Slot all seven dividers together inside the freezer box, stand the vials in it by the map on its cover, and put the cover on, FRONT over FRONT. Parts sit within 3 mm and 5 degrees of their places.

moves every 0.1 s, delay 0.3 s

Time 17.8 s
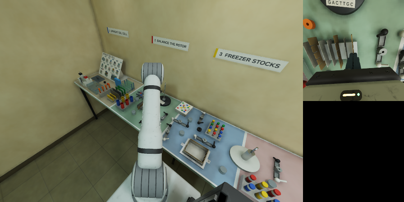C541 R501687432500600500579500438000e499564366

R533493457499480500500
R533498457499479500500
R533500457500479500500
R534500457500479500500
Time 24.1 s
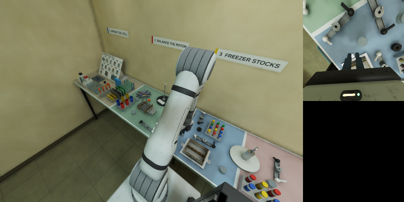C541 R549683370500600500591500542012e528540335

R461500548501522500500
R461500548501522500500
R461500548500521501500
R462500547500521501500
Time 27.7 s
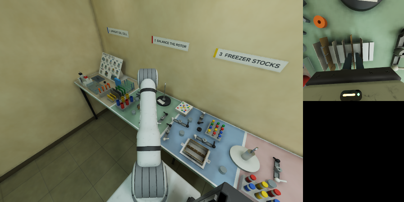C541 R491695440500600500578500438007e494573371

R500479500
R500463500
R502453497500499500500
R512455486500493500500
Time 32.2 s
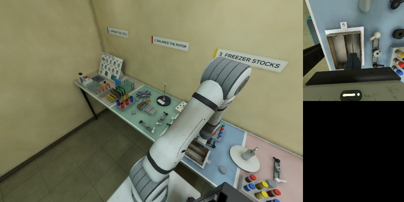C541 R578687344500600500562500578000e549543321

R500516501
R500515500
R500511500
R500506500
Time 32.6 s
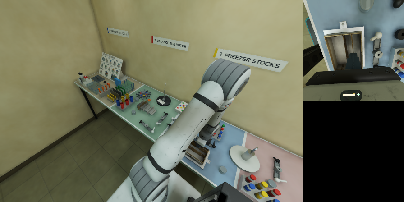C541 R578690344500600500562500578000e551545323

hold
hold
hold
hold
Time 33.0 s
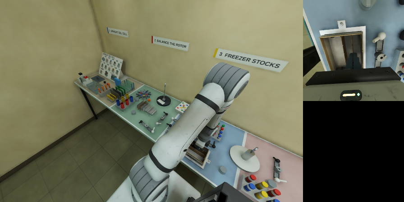C541 R578695344500600500562500578000e553548325

R500501500500500500512
hold
hold
hold
hold
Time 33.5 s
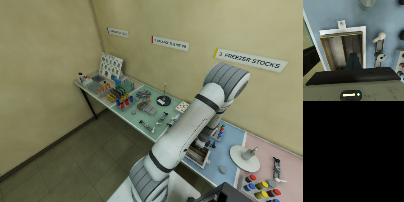C541 R578695345500600500562500578000e553548325

hold
R500494500
R500484500
R494473505500502500500
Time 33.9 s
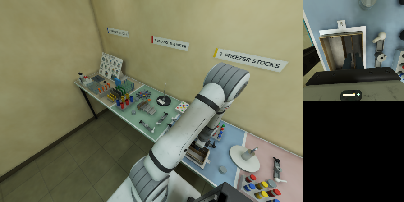C541 R578695344500600500562500578012e554549325

R485466515500506500500
R474470528500511500500
R465482538500515500500
R460494542500517500500
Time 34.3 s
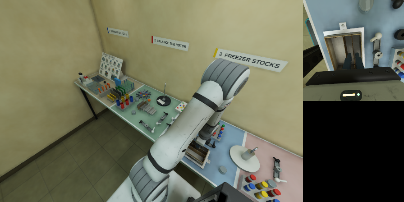C541 R575686347500600500565500576012e546542323

R459498544500518500500
R459499544500518500500
R459500545500519501500
R458501545500519501500
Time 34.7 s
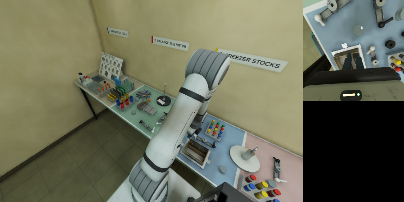C541 R563682360500600500578500563012e537539327

R459500545501518501500
R458500543501518500500
R459500544501518500500
R459500544500518500500
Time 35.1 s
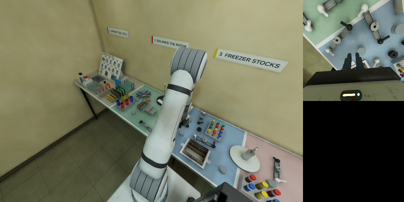C541 R546682378500600499591500541012e527541337

R459500544500518501500
R459500544500519501500
R459500544501519501500
R459500544501518500500
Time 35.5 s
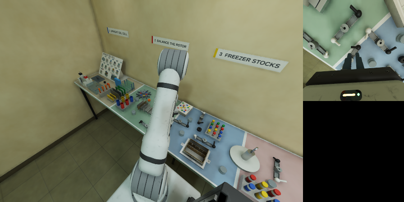C541 R530682395501600499599499517012e517544345

R458499544501518500500
R458499544500518500500
R459500544500518501500
R460500543500518501500
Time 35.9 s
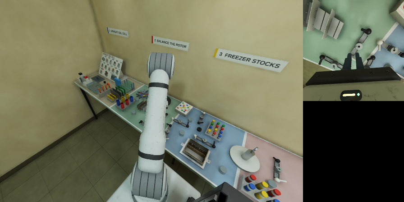C541 R513682413500600500600500492012e507549353

R459500543501518500500
R459500544501518500500
R459501544501518500500
R462504542500517501500
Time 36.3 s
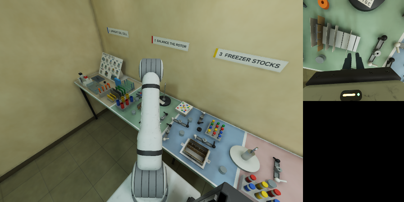C541 R496682430500600499594500467012e498558361

R465510537500516501500
R474516527500512500500
R485517515501507500500
R495513506
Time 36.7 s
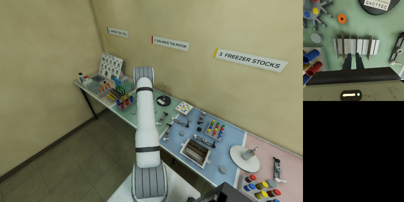C541 R480683447500600499584500445012e489570369

hold
hold
hold
hold
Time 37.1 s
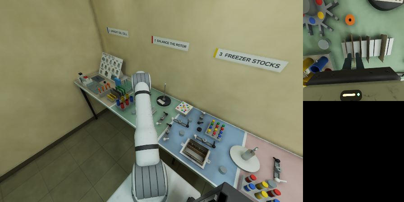C541 R475689453500600500578500438012e485581374

R500500500
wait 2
R500506500
R500513500
R500517500
R500514500
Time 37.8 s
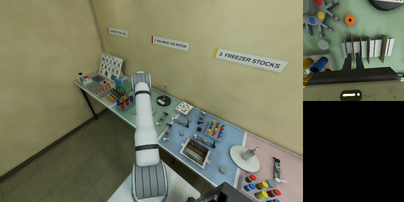C541 R475689453500600500579500438012e485581374

R500509500
hold
hold
hold
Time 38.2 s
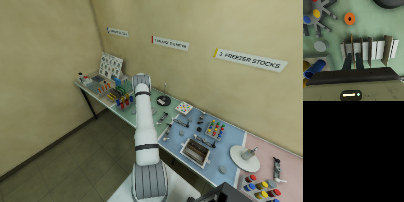C541 R475694453500600500579500438012e485584375

hold
R500500500500500500488
hold
hold
hold
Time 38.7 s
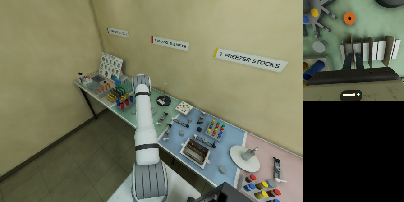C541 R475695453500600500579500438012e485585376

R500498500
R500489500
R500477500
R501460499
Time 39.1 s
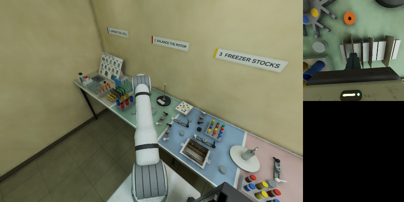C541 R475695453500600500579500438001e485585376

R503451495500501500500
R514456482500507500500
R526470467499513500500
R535485457499516500500
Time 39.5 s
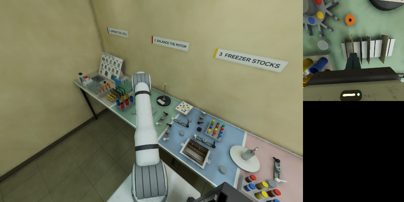C541 R475687453500600500579500438000e485580373

R537494454500517500500
R537500452500518500500
R538500452500518500500
R538500453499518500500
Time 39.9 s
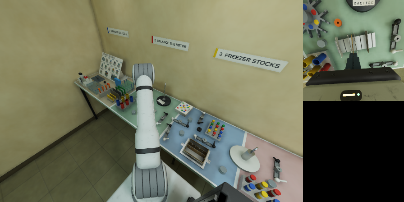C541 R485674440500600500567500426000e492559362

R537500453499518500500
R537500453499518500500
R537500452500518500500
R538500452500518499500
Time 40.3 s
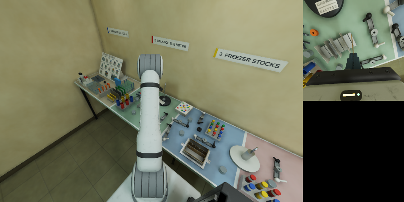C541 R499674423500600501549501413000e498550355

R537500453499518499500
R537500453499517500500
R537500453499517500500
R538500453500518500500
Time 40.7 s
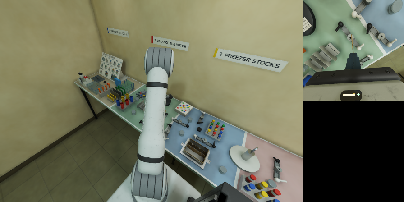C541 R514674404500600501526501403000e506542346

R537500453500518499500
R537500453500518500500
R537500453499518500500
R538500453499518500500
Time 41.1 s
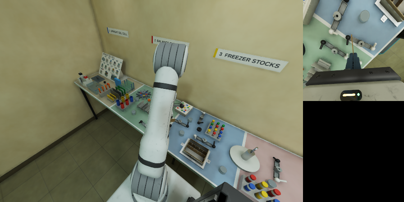C541 R529674386499600500502500400000e514537337

R538500453499517499500
R538500452499517499500
R537500452500518499500
R538501453500518500500
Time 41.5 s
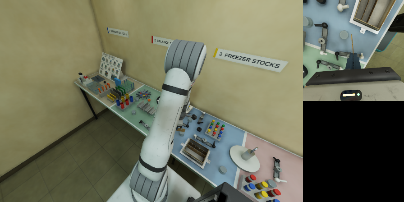C541 R543674367499600500477500403000e522533327

R537504454499517500500
R533512460499515500500
R527520467499513499500
R517523480499508499500
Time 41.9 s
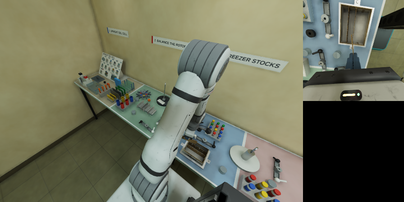C541 R558674348500600501454501411000e530531317

R508519491
R502511499
R500504500500500500500
hold
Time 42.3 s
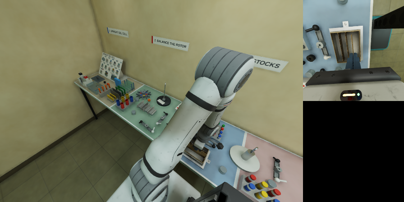C541 R569680335500600500439500421000e541535314

hold
hold
R500503500
R500507500500501500500
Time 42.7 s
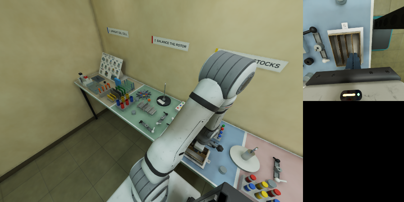C541 R570683334500600500438500421000e544537315

R500510500
R500509500
R500506500
hold
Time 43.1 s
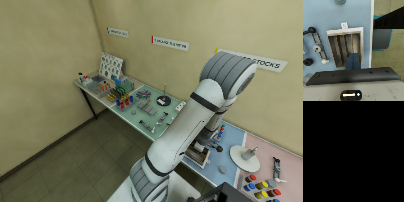C541 R570685334500600500438500422000e545538316

hold
hold
R499504500
R499510500
R500516500
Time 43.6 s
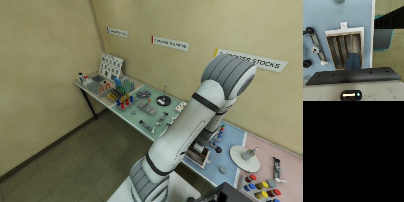C541 R570687334500600500438500422000e547539317

R501517500
R500515500
R500511500
hold
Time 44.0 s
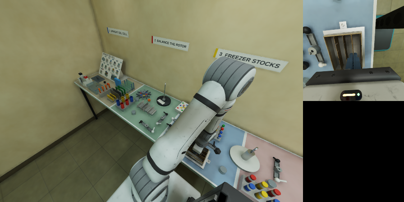C541 R570692334500600500438500422000e550543320

R500502500
hold
hold
R500500500500500500512
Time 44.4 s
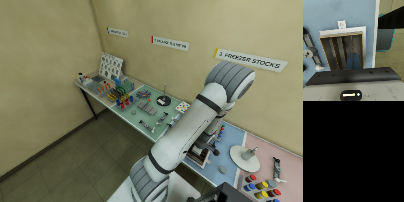C541 R570695334500600500438500422000e552545321

hold
hold
hold
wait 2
R500494500
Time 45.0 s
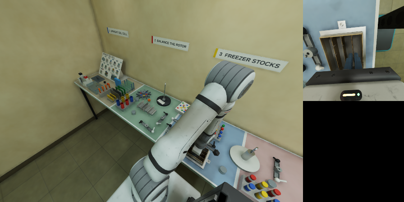C541 R570695334500600500438500422012e552545321

R500484500
R494474508500496500500
R484470523500490500500
R474475538500484500500
